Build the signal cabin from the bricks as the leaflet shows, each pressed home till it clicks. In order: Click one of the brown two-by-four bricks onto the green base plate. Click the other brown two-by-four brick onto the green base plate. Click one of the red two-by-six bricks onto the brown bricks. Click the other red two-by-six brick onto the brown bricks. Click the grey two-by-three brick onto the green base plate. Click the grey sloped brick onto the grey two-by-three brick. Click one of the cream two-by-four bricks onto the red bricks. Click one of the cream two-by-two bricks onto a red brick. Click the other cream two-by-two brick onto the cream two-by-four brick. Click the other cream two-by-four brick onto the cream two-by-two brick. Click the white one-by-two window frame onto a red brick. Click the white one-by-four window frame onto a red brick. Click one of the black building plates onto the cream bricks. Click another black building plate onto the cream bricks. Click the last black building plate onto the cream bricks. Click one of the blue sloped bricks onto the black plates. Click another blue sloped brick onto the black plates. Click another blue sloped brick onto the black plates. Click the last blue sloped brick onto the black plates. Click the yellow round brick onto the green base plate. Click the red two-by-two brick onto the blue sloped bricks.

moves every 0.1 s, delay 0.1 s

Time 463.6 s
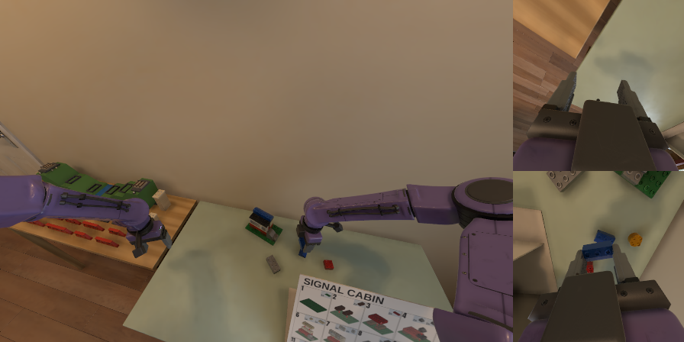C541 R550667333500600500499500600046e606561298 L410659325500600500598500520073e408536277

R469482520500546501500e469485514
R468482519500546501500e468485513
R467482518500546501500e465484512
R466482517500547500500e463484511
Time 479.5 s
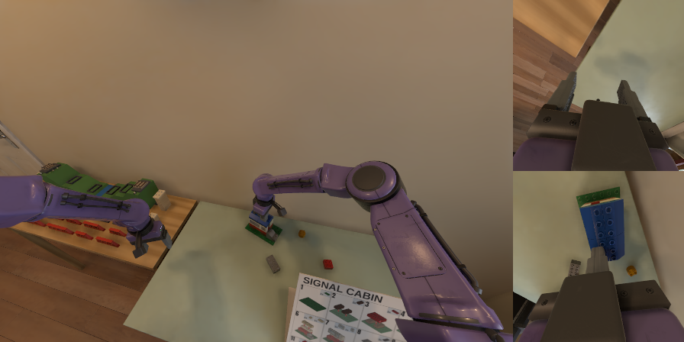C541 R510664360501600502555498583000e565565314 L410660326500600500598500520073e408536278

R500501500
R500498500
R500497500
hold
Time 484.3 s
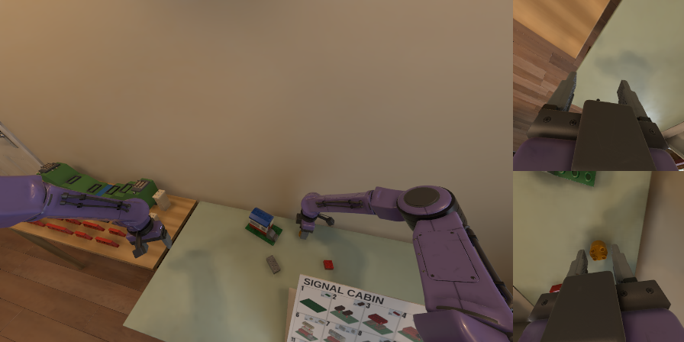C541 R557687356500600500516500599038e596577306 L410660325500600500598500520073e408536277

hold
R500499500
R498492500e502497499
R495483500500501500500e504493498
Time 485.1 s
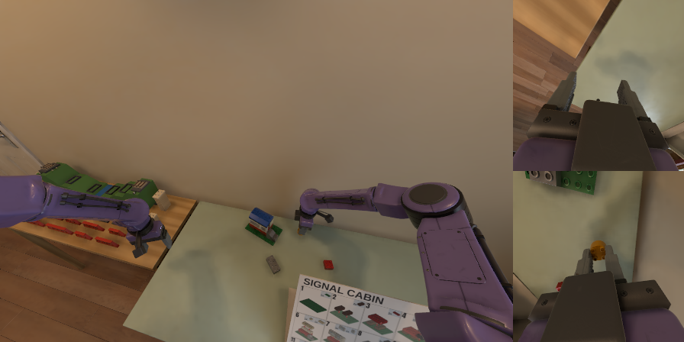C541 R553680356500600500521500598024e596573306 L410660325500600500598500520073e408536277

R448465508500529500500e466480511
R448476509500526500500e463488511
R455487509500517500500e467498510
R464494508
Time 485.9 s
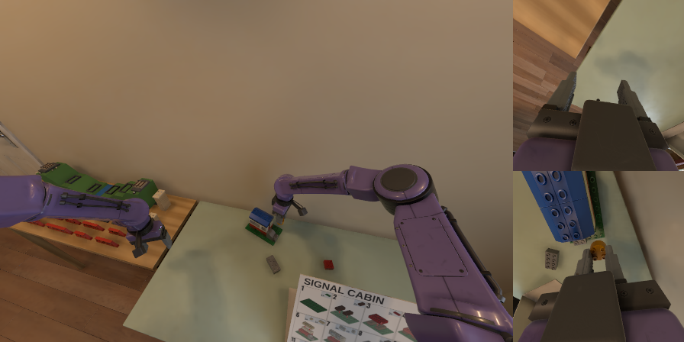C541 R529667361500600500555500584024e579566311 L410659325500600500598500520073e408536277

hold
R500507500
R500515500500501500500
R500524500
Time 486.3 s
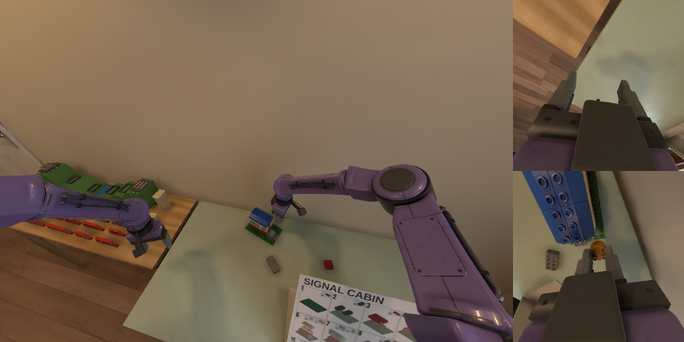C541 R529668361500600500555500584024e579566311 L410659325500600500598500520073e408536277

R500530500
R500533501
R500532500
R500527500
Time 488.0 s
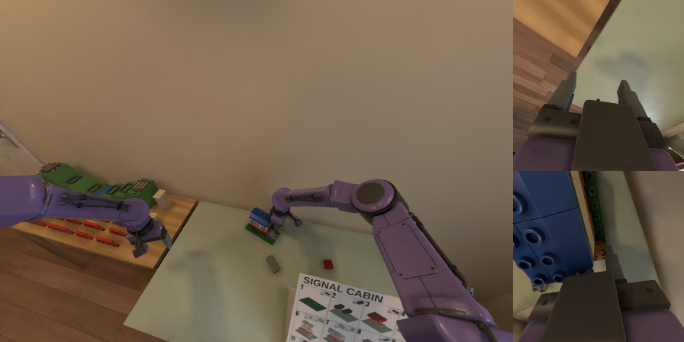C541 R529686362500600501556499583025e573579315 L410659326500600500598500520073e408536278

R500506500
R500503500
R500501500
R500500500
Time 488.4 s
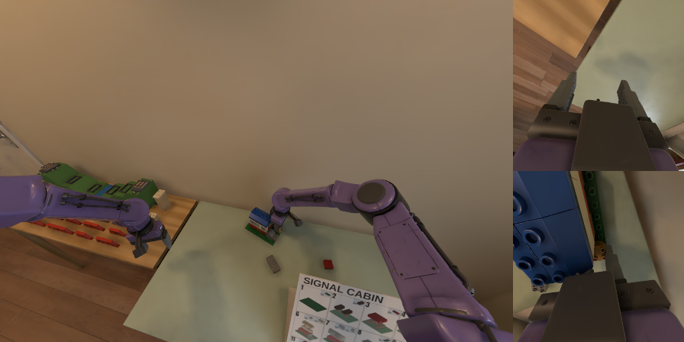C541 R529686362500600500556500583024e574579314 L410660326500600500598500520073e408536278

hold
hold
hold
R500500500500500500510
R500500500500500500506
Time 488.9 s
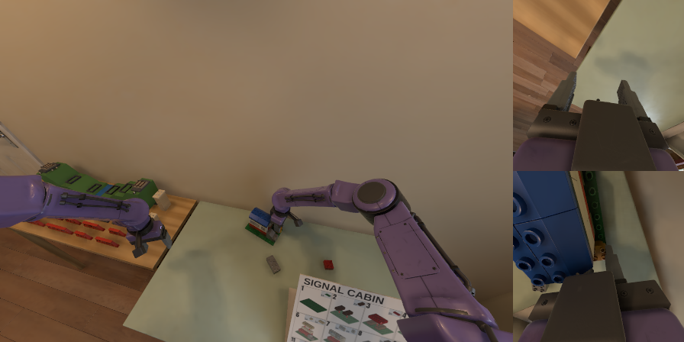C541 R529686361500600500556500583024e574578313 L410659325500600500598500520073e408536277

hold
hold
R500494500
R500483500
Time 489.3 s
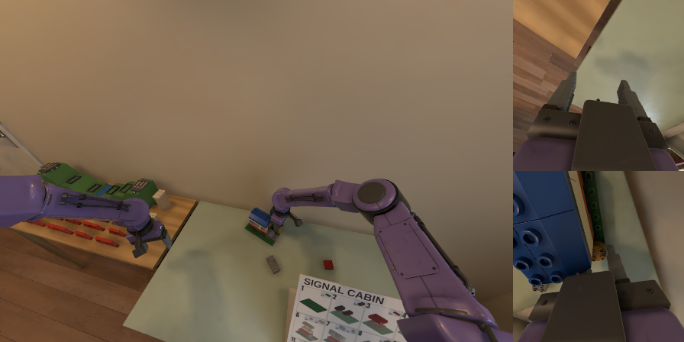C541 R529686361500600500556500583030e574578313 L410660325500600500598500520073e408536277

R504472497500499500500
R511465492500497500500e522472494
R526470481500493500500e537472489
R545483468500487500500
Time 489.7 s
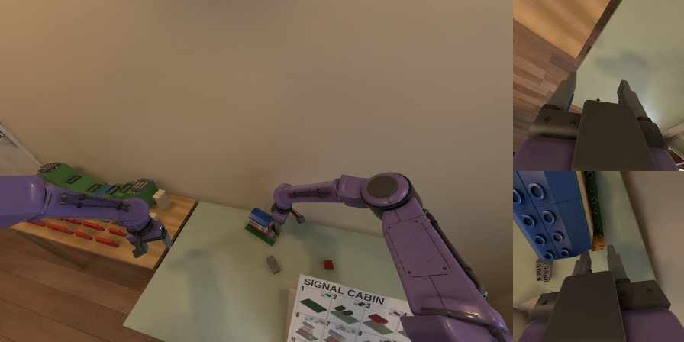C541 R531678360500600500554500584030e577573313 L410660325500600500598500520073e408536277

R560495456499482500500
R567502447499478500500
R569506442499475500500e568491462
R567509440499474500500e568498456
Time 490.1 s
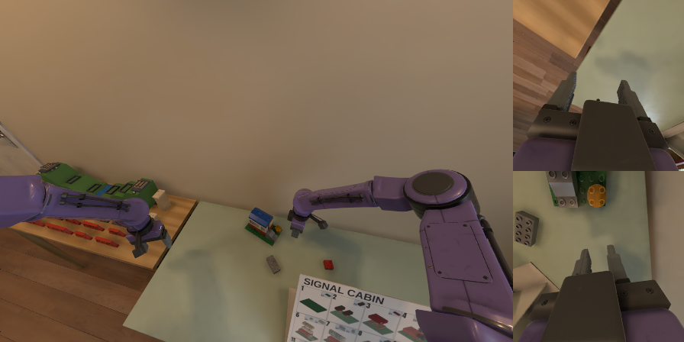C541 R548675347500600501538499593030e593565306 L410659325500600500598500520073e408536277

R563512441499475500500e563505453
R558515445499478500500e556510452
R550516453499482500500e545511456
R539515462500487500500
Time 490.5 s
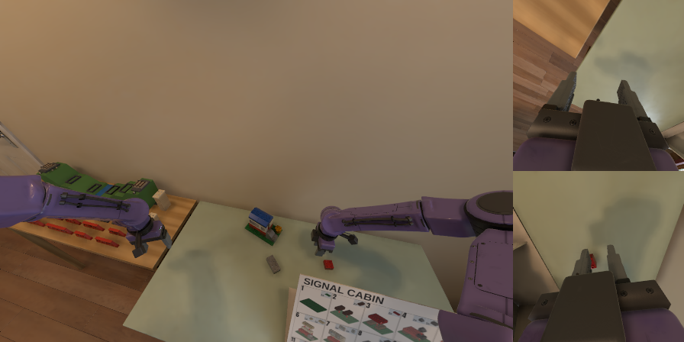C541 R568679330500600500513500599030e614566293 L410659325500600500598500520073e408536277

R526512474500492500500
R514507485
hold
hold
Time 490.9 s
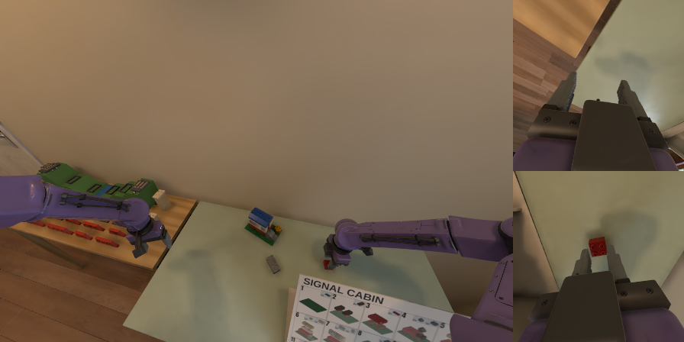C541 R577682322499600501504499600030e623569283 L410659325500600500598500520073e408536277

hold
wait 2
R501500500500500500519
hold
hold
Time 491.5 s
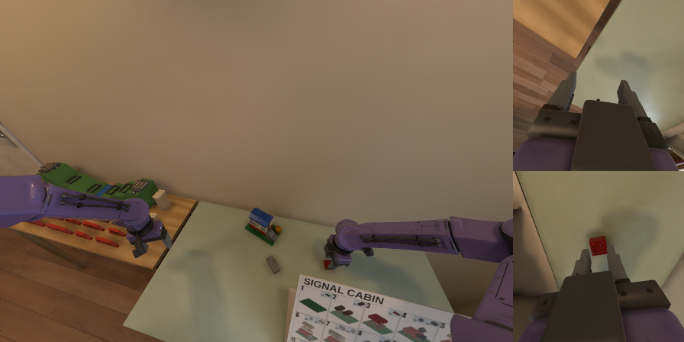C541 R577682322500600500503500600038e623569282 L410660325500600500598500520073e408536277

R500500500
R500502500
R500510500
R501518500500501500500
R501522500
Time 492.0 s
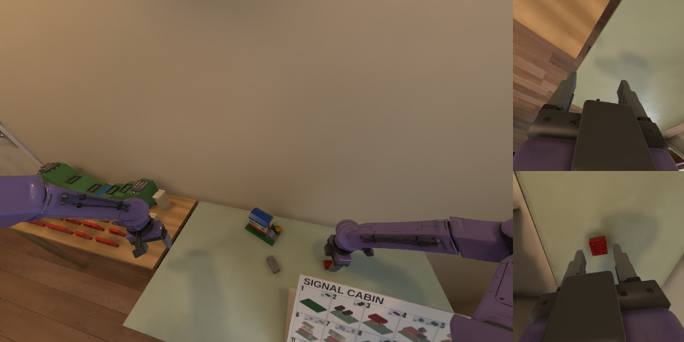C541 R577683322500600500503500600049e623569283 L410660325500600500598500520073e408536277

R500521500
R500514500
R500508500
hold
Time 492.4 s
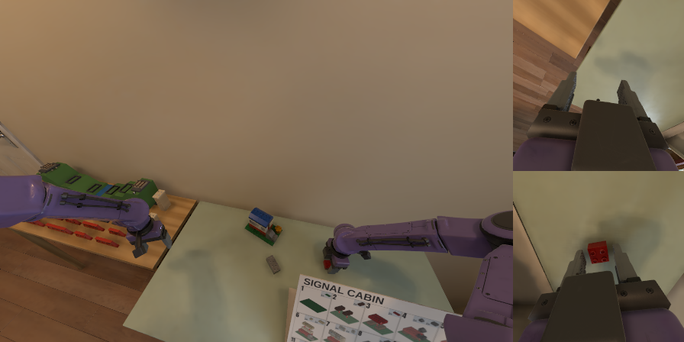C541 R577690321500600500504500600049e620571286 L410660325500600500598500520073e408536277

hold
hold
R500500500500500500460
R500500500500500500460
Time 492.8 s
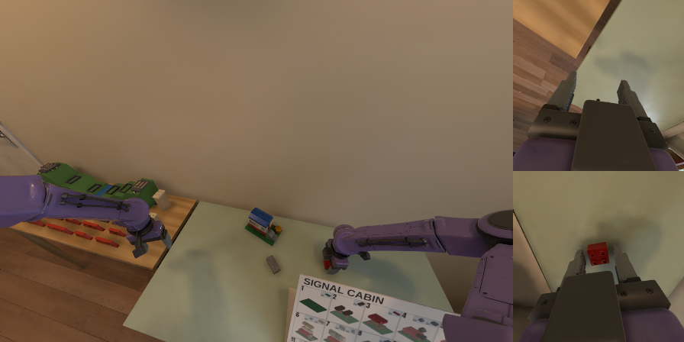C541 R578690322500600500504500600049e620571287 L410660325500600500598500520073e408536277

R500500499500500500465
hold
R499498500
R496492502
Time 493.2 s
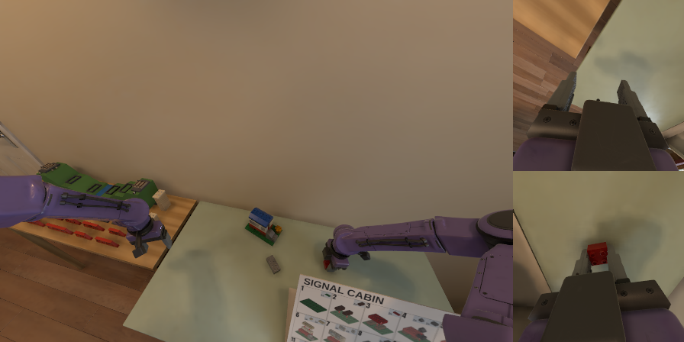C541 R578690321500600500504500600030e620571287 L410660325500600500598500520073e408536277

R491484505
R478477512500502499500e491490509
R463473519500504499500e481487519
R449468527500508500500
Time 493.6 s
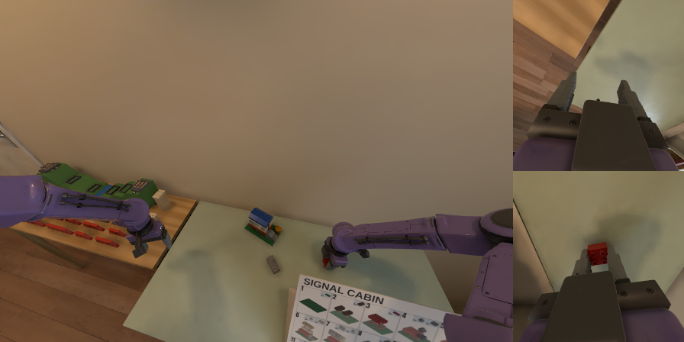C541 R576688322500600500504500600030e619569287 L410660325500600500598500520073e408536277

R440464532500511500500
R436460535500514500500
R436457536500515500500e454480530
R436456537500517501500
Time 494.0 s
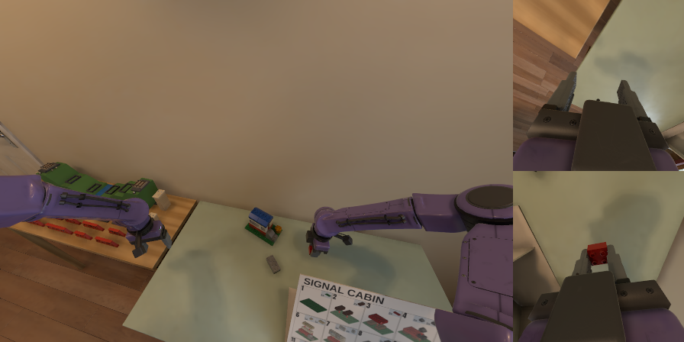C541 R559676332501600500515500599030e609563297 L410659325500600500598500520073e408536277

R437456539500518501500
R437460541500518501500
R435465543500518500500e444493522
R433476545500517500500
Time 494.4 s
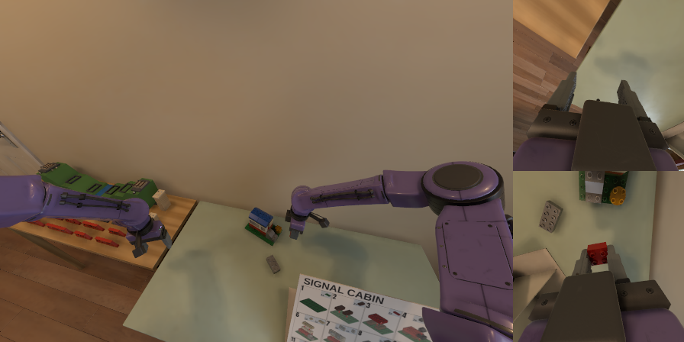C541 R539663344500600500533500594030e593557305 L410659325499600500598501520073e408536277

R432487546500516501500
R436498544501514501500
R442505540501512501500
R453509532
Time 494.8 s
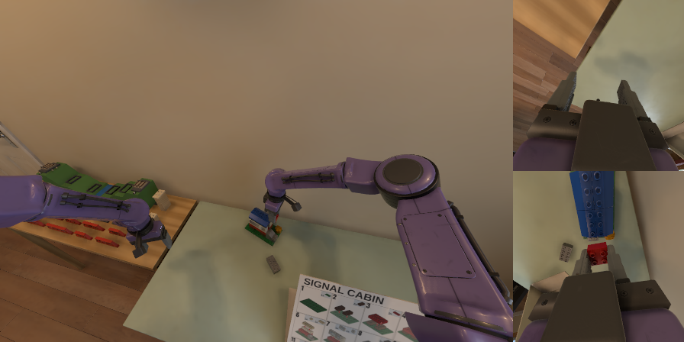C541 R519657358501600499549501587030e574560311 L410660325500600500598500520073e408536277

R465510524
R479508515
hold
hold
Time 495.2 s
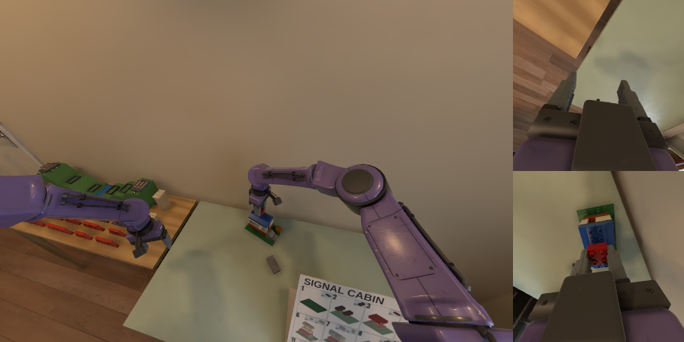C541 R505660366500600499555501583030e559568313 L410660325500600500598500520073e408536277

hold
hold
hold
hold
hold
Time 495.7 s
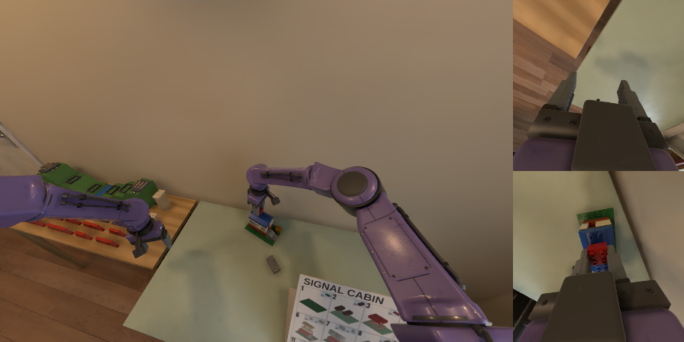C541 R505660367500600500555500584030e558569313 L410660325500600500598500520073e408536277

R501500501
hold
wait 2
R500502499500501500500
R499505499500502500500
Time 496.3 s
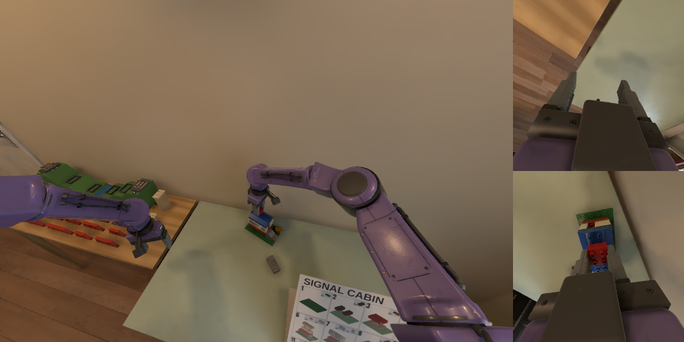C541 R505660367500600500555500584030e558569313 L410660325500600500598500520073e408536277

R499507499
R499507500
hold
hold
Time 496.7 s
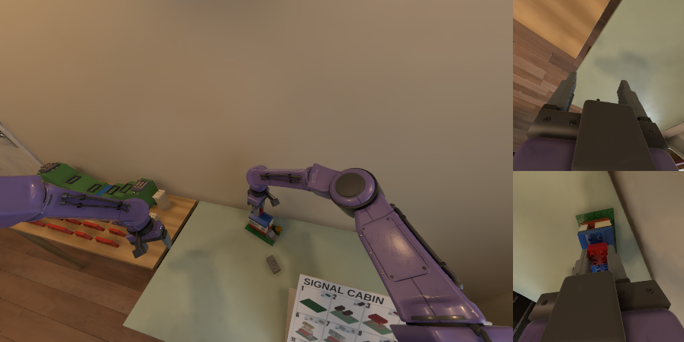C541 R505662367500600500556500583030e557570313 L410660325500600500598500520073e408536277

R500502499
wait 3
R499501499
R499500498
R499501498
R500501499
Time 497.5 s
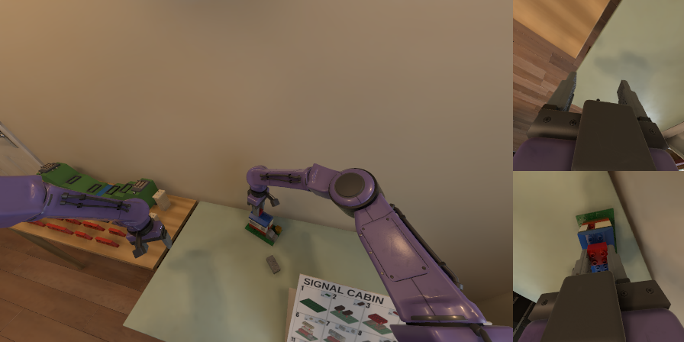C541 R504662367500600500556500583030e557570313 L410660325500600500598500520073e408536277

Re502504501
R500501500
hold
R500501500
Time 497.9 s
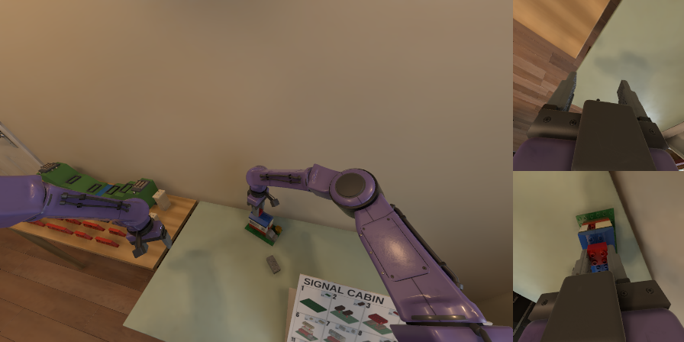C541 R504662367500600500556500583030e557571313 L410660325500600500598500520073e408536277

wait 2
R500504500
R500508500
R500512500
R501515500
R501514500
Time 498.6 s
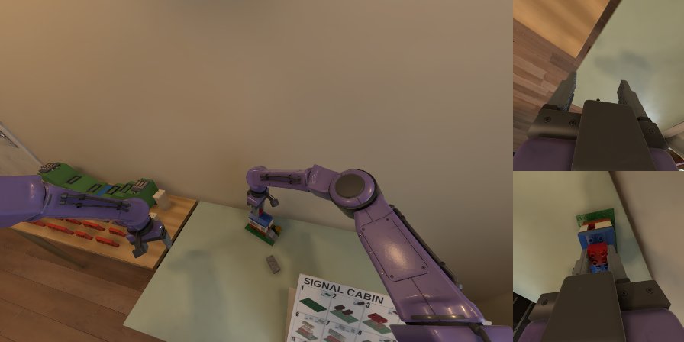C541 R504663368500600500556500583030e557572314 L410659326500600500598500520073e408536277

hold
R501509500
R501505500
R500503500
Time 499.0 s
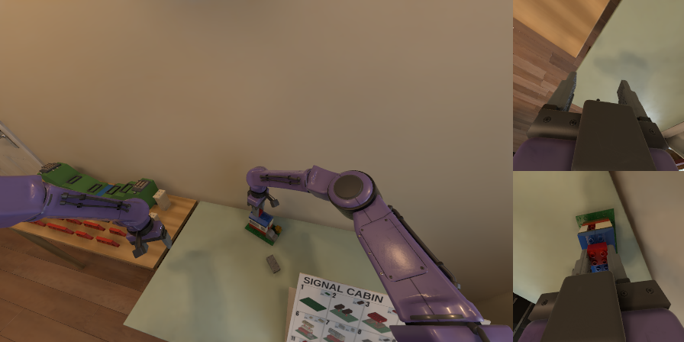C541 R504663368500600500556500583030e557572315 L410659326500600500598500520073e408536278

R500502500
hold
hold
hold
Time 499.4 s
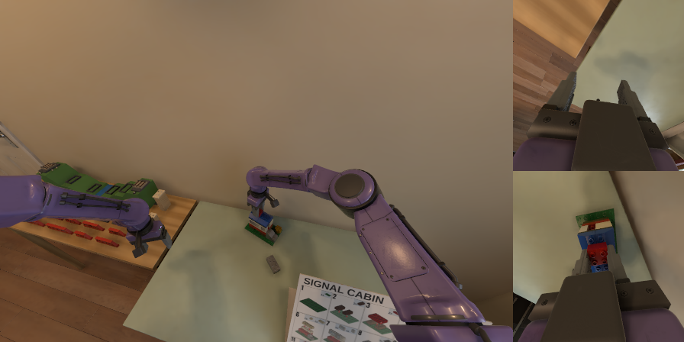C541 R504663367500600500556500583030e557571314 L410659325500600500598500520073e408536277

R500500500500500500500
hold
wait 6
R500500500500500500540
R500500500500500500540
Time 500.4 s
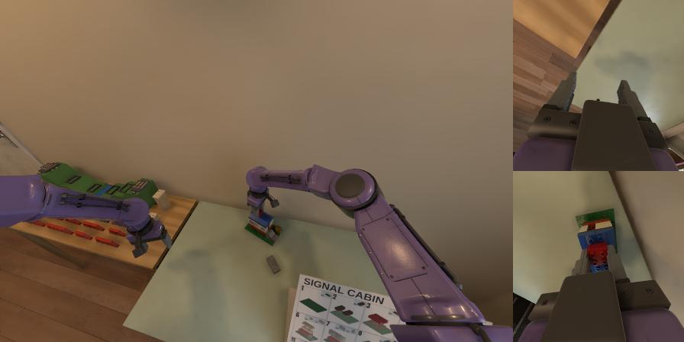C541 R504663367500600500556500583030e557571313 L410659325500600500598500520073e408536277

R500500500500500500540
R500500500500500500514
hold
hold
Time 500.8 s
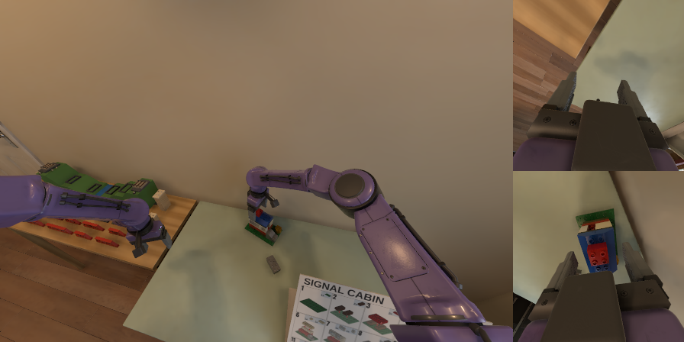C541 R504663367500600500556500583080e557571313 L410659325500600500598500520073e408536277

R500498499
R501490499
R503479496
R509468486
R516461473
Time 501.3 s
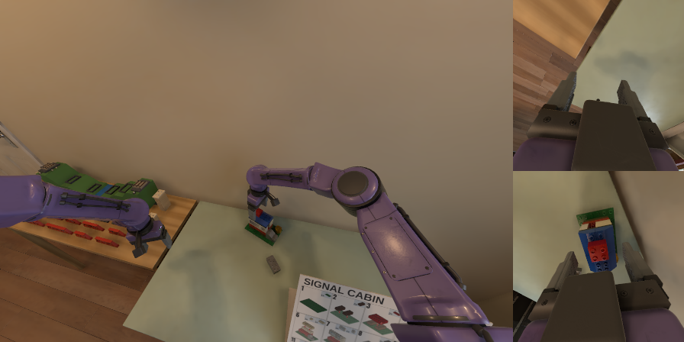C541 R504661367500600500556500583080e558569313 L410659325500600500598500520073e408536277

R526460457e544450487
R533463447e551451482
R536472443e552458479
R535480445
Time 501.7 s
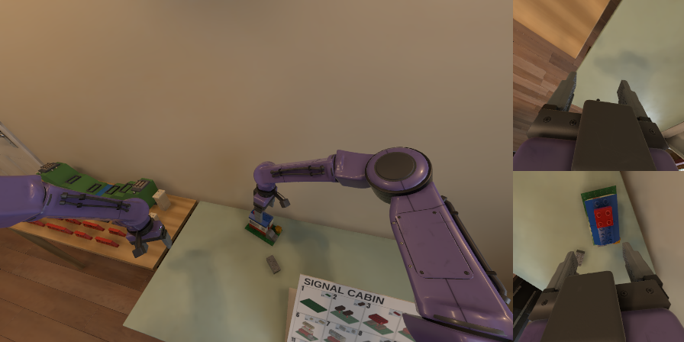C541 R511649357500600501556499583080e570555310 L410659325500600500598500520073e408536277

R530489454
R523493464
R514497478
hold
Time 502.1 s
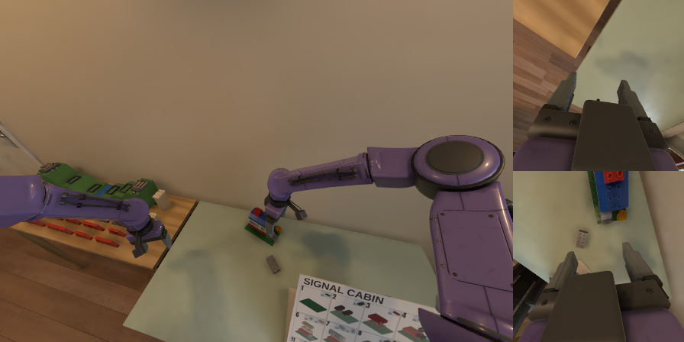C541 R521644341500600501556499583080e582545304 L410659325500600500598500520073e408536277

R503500495
hold
hold
hold
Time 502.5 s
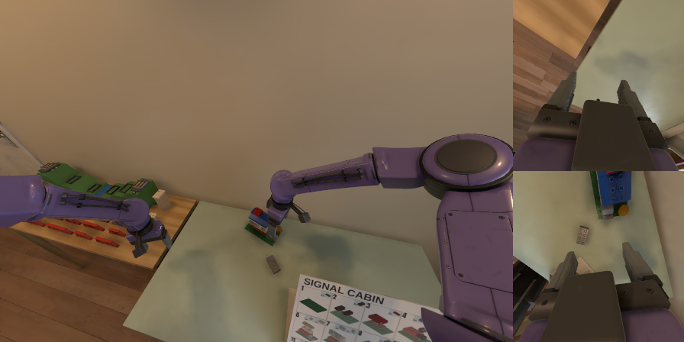C541 R523644339500600501556500583080e584544302 L410660325500600500598500520073e408536277

hold
hold
hold
hold
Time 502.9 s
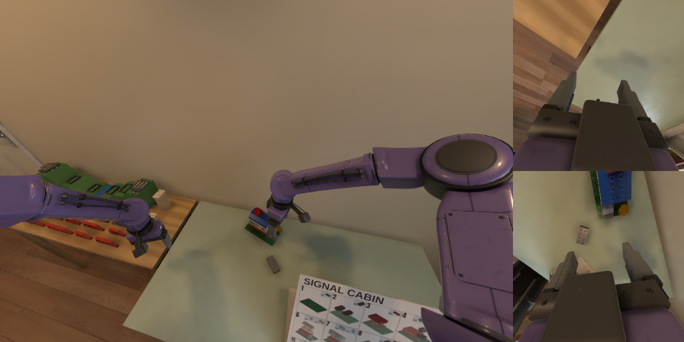C541 R523644339500600500556500583080e584544303 L410659325500600500598500520073e408536277

hold
hold
hold
hold
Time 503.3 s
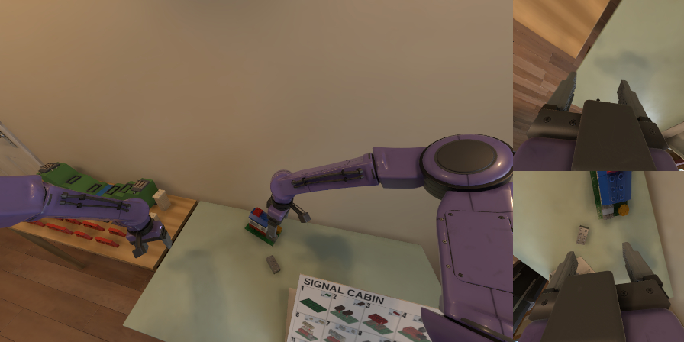C541 R523644339500600500556500583080e584544303 L410659325500600500598500520073e408536277

done
